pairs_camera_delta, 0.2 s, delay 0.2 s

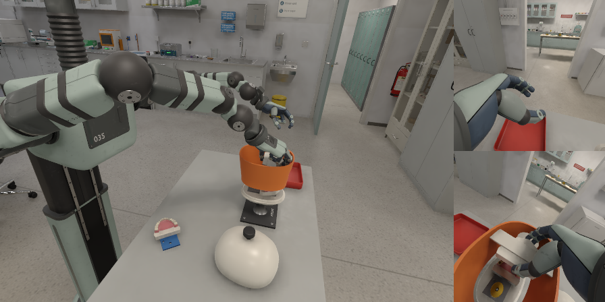R 144 27 747, 7 61 79, 97 15 -21, 54, tips 12 6 105, 21 74 105, 5 72 105, -8 34 49. L 224 -98 933, 26 91 -32, -93 15 -33, 39, tips 13 -13 104, 20 -65 105, 5 -65 105, -8 -34 56. Base. Camera 1448, 4 -88 -47

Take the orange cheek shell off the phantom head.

R: position x=-31 y=+9 z=-73 rotation rx=-0.2 ry=+3.2 rz=+1.7 grip=-15 thumb thumb_x=+4 thumb_y=+27 thumb_z=-4 index index_x=-2 index_y=-15 index_z=-1 middle middle_x=+0 middle_y=-13 middle_z=-2 ring ring_x=+0 ring_y=+2 ring_z=-1 | L: position x=+0 y=+0 z=-1 grip=+1 thumb thumb_x=+0 thumb_y=+1 thumb_z=+0 index index_x=+0 index_y=+0 index_z=+0 middle middle_x=+0 middle_y=+0 middle_z=+0 ring ring_x=+0 ring_y=+0 ring_z=+1 | base forward=+0 left=+0 turn_left=+0.0
